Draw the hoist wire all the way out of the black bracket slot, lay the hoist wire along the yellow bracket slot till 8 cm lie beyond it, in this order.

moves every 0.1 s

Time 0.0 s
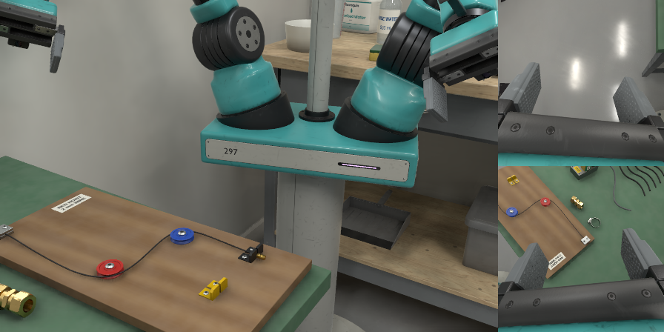C524 R412544447517553417412469463094 L569551411485562423433551554094

R500500500500500500460
R507502497502499500460
R517505492505497501460
R528510487507496502460
R537514484509495503460
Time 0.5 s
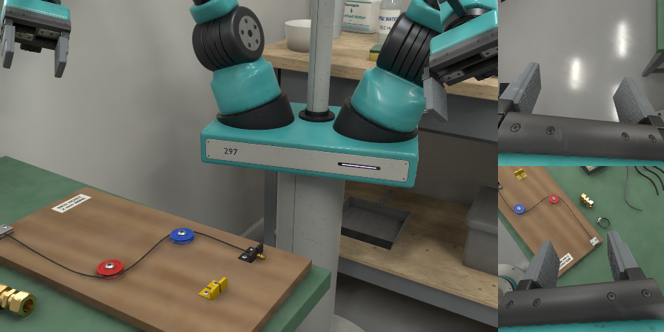C524 R421548443519560422415471457057 L569551411485562423433551554094

R543516482511494503460
R544517481511494502467
R543518480510494502500
R543520481509494502500
R542520482509495502500
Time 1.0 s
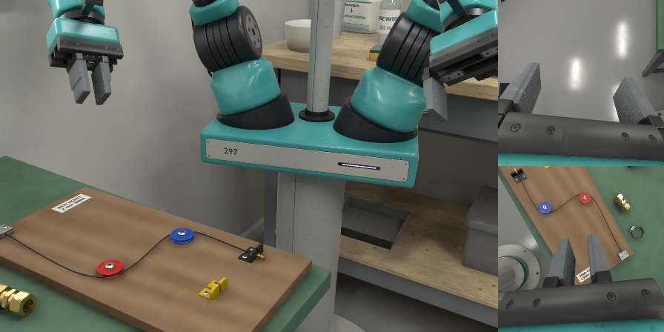C524 R445558433525575438422477442020 L569551411485562423433551554094

R542521482509495502500
R542522482509495502500
R542524483509495502500
R541524483509495502500
R540526483509495502500
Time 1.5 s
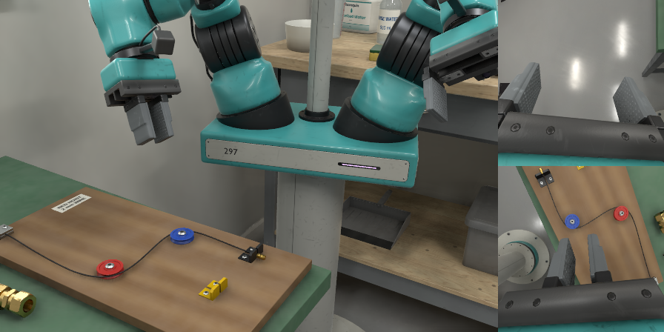C524 R467571423526585455429485431020 L569551411485562423433551554094

R538527483508495502500
R538529484508495502500
R536530485509495502500
R534532485509495502500
R529532487509495502500
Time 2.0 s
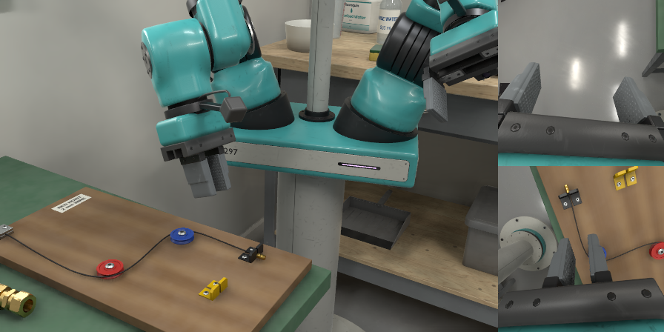C524 R487588415526593473437495423020 L569551411485562423433551554094

R522530490507496502500
R515524493505497501500
R509518495504498501500
R504511497
hold
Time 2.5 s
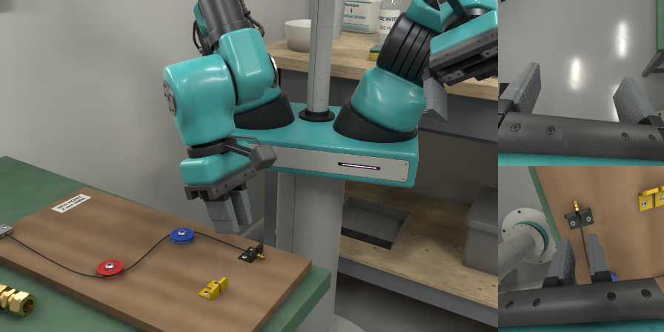C524 R493598411525595481440500420020 L569551411485562423433551554094

hold
hold
R501501500
R501504499
R501505499
R501505499
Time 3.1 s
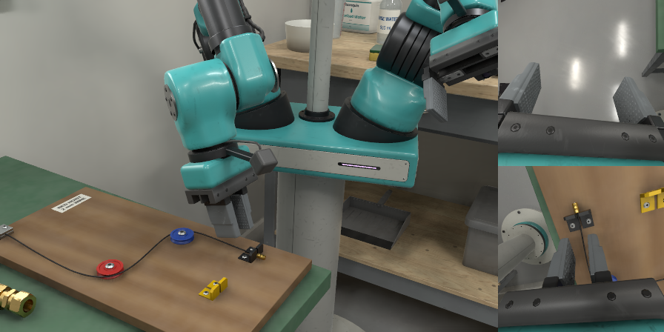C524 R494599411525595481440500420020 L569551411485562423433551554094

R501505499
R501505498
R501505498
R501505499
R502505499
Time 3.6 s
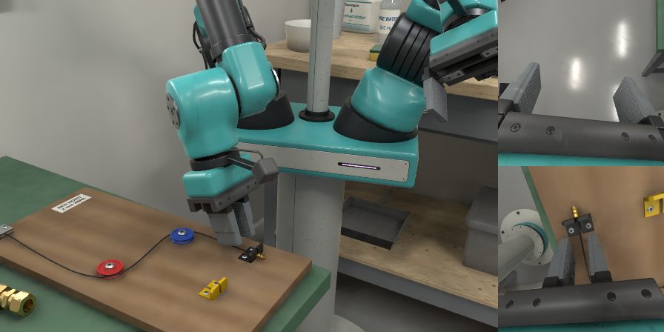C524 R494602410525595481440500420020 L569551411485562423433551554094

R502505499
R501505498
R500504499
R500504500
R500505500
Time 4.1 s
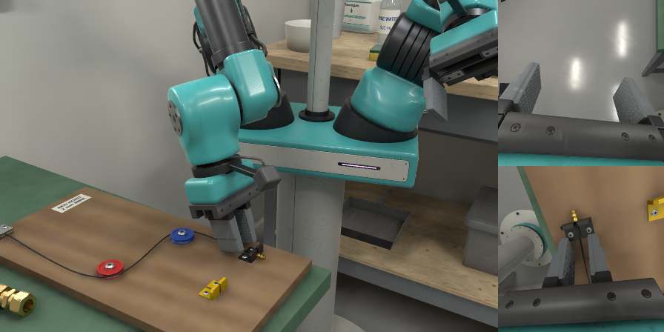C524 R495604410525595481440500420020 L569551411485562423433551554094

R500500500
hold
hold
hold
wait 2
R500500500500500500480
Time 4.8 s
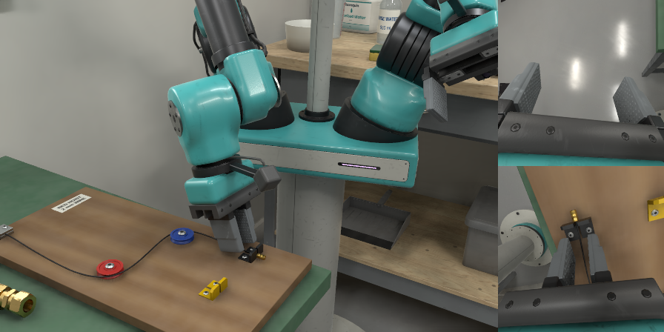C524 R495604410525595481440500420020 L569551411485562423433551554094

hold
hold
hold
hold
hold
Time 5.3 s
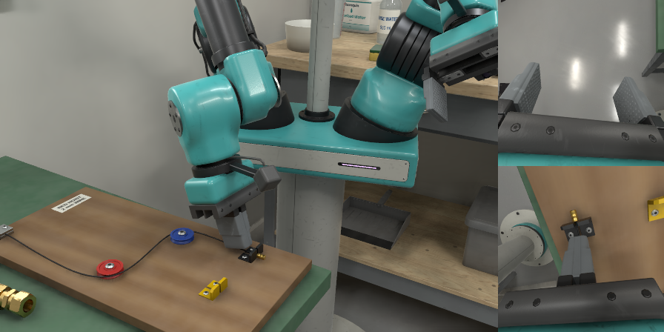C524 R495604410525595481440500420000 L569551411485562423433551554094

R500497499500499499500
R501494499
R501491499
R501489499
R501486499
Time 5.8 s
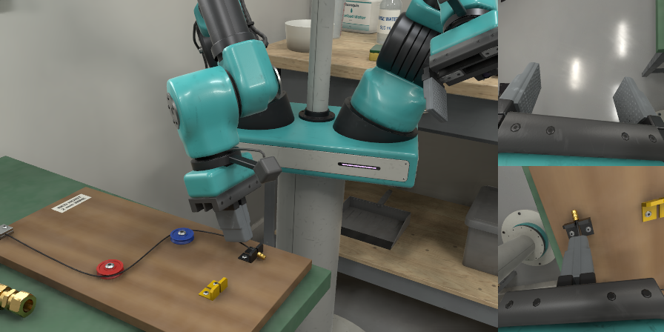C524 R495600409526595481441500419000 L569551411485562423433551554094

R499485501
R495483503
R491482505
R488483506
R486486506
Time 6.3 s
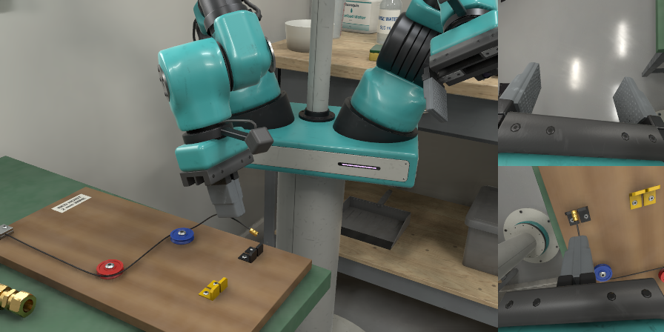C524 R492591411526595481441500419000 L569551411485562423433551554094

R485490501
R486493494500499500500
R489497483500498500500
R494500473499497499500
R503506464499496499500
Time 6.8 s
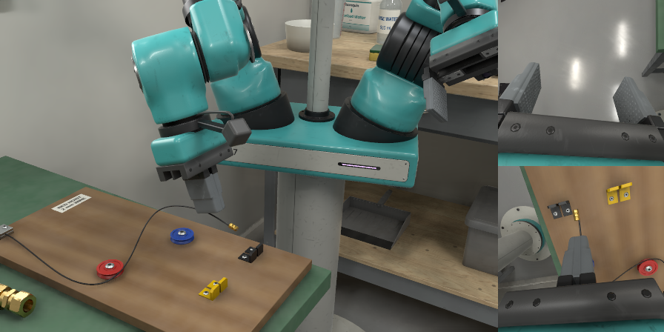C524 R485588405527594481443500418000 L569551411485562423433551554094

R509510457499496499500
R514514457499497499500
R516516461499497499500
R516516472
R512514482499499499500
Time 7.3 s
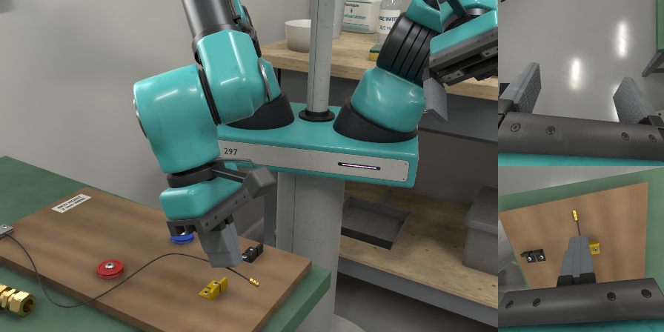C524 R492595386530594482448500415000 L569551411485562423433551554094

R507511490
R504510495
hold
hold
hold
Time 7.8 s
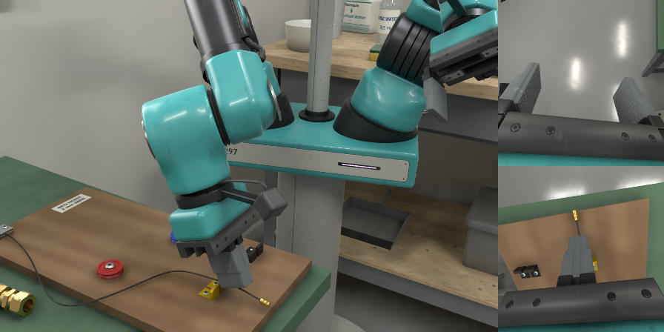C524 R495600382531593482449500414000 L569551411485562423433551554094

hold
hold
R500501500
R500502500
R500504501
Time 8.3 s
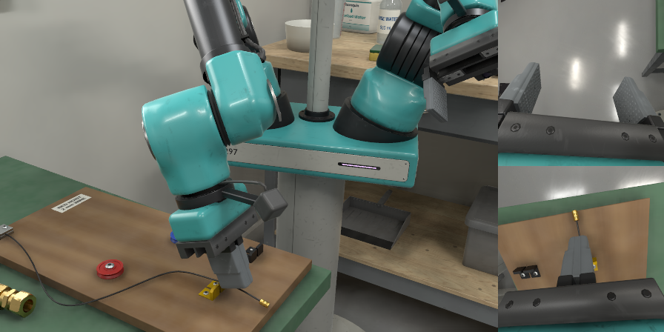C524 R495600382531593482449500414000 L569551411485562423433551554094

R500505500
R501505499
R502505499
R503504498
R505504497
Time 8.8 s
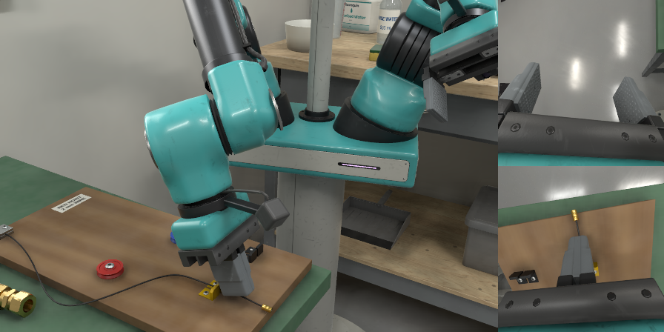C524 R495602382531593482449500414000 L569551411485562423433551554094

R508503496
R508502496
R505501497
hold
hold
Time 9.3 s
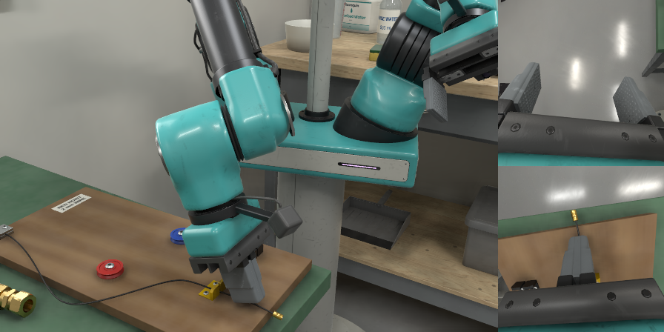C524 R498603380531593482449500414000 L569551411485562423433551554094

hold
R500500500500500500516
hold
hold
hold
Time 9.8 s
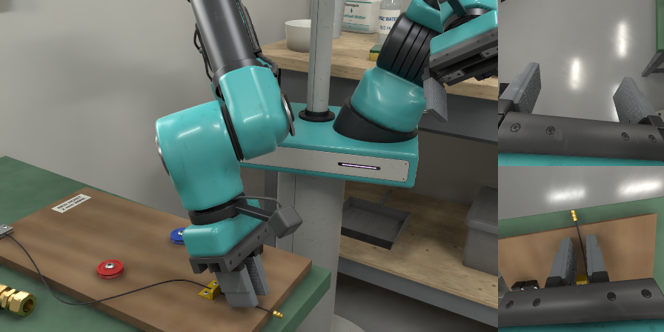C524 R498603380531593482449500414016 L569551411485562423433551554094

hold
hold
R499493500500500500540
R498484501500500500540
R497473502500500500540
R494466504500500500540
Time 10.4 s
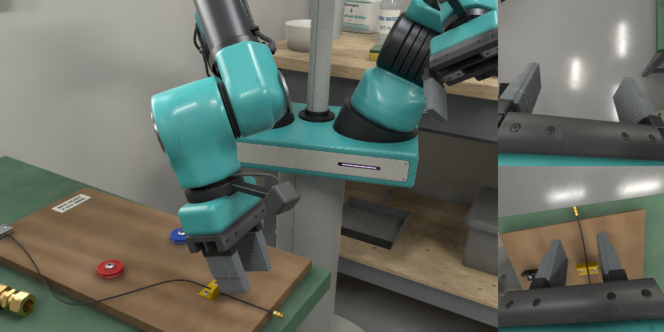C524 R498597380531593482449500414040 L569551411485562423433551554094

R491461505500500500540
R490461506500500500540
R492470505500500500536
R494481504
R497491502
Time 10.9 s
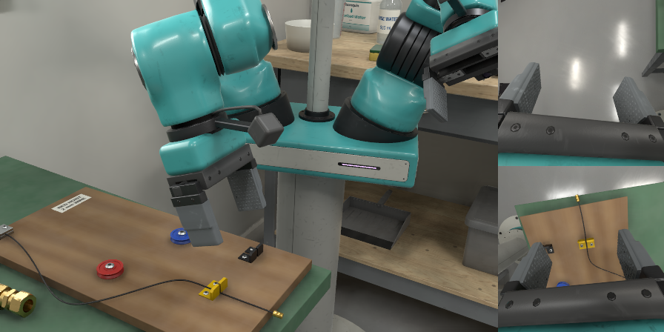C524 R493579383531593481448500414090 L569551411485562423433551554094

hold
hold
hold
hold
hold
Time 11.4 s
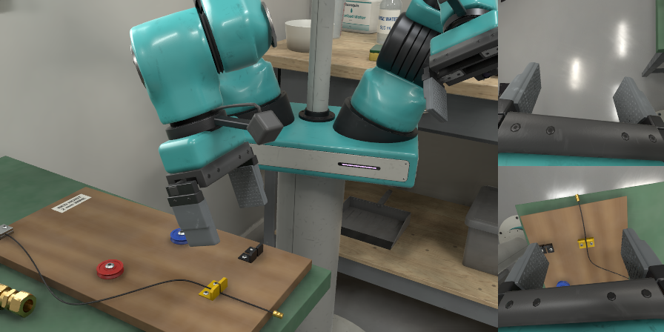C524 R493579383531593481448500414094 L569551411485562423433551554094

hold
hold
hold
hold
hold
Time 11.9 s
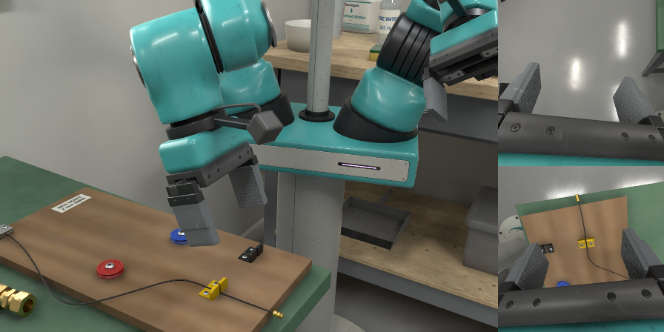C524 R493579383531593481448500414094 L569551411485562423433551554094

done
